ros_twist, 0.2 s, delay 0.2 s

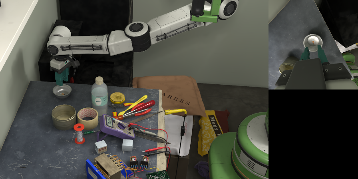R 979 114 842, 3 0 -100, -41 -91 -2, 31. Camera 600 1589 1996, 3 -78 -62, -100 -7 4

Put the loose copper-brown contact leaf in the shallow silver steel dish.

twist: {linear: {x: 0.000, y: 0.001, z: 0.067}, angular: {x: 0.00, y: 0.00, z: 0.00}}
gripper: {position: 0.066}
